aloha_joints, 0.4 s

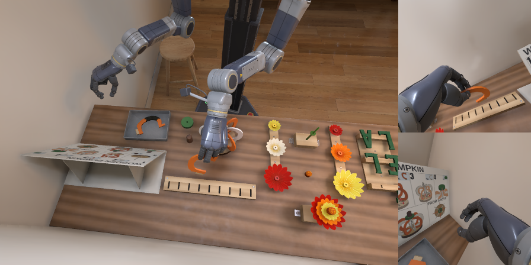R joints 41 7 -30 104 -27 -63 48, 505 -382 241, 33 -13 -93, 57 -76 31, 21, tips 16 29 124, 23 65 126, 7 64 125, -10 40 66, -21 40 59. L joints -23 27 1 83 -29 -61 43, 624 62 265, 35 -7 -94, -91 -28 -31, 1, tips 15 -39 124, 24 -54 126, 6 -54 125, -10 -43 56, -22 -42 50. Torso joints 754. Base. Camera 834 150 908, -39 -18 -90, -34 94 -4
[-0.409, 0.474, 0.022, 1.454, -0.502, -1.069, 0.755, 0.01, 0.015, -0.039, 0.124, 0.024, -0.054, 0.126, 0.006, -0.054, 0.125, -0.010, -0.043, 0.056, -0.022, -0.042, 0.050, 0.712, 0.124, -0.519, 1.819, -0.469, -1.096, 0.830, 0.22, 0.016, 0.029, 0.124, 0.023, 0.065, 0.126, 0.007, 0.064, 0.125, -0.010, 0.040, 0.066, -0.021, 0.040, 0.059, 0.754, 0.000, 0.000, 0.000]

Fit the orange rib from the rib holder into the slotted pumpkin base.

[-0.627, 0.692, 0.039, 1.329, -0.771, -1.706, 1.115, 0.00, 0.017, -0.056, 0.116, 0.022, -0.044, 0.122, 0.006, -0.045, 0.121, -0.010, -0.043, 0.056, -0.022, -0.042, 0.050, 0.712, 0.125, -0.518, 1.819, -0.467, -1.096, 0.829, 0.22, 0.015, 0.028, 0.125, 0.024, 0.065, 0.126, 0.007, 0.065, 0.125, -0.010, 0.040, 0.066, -0.022, 0.040, 0.059, 0.754, 0.000, 0.000, 0.000]
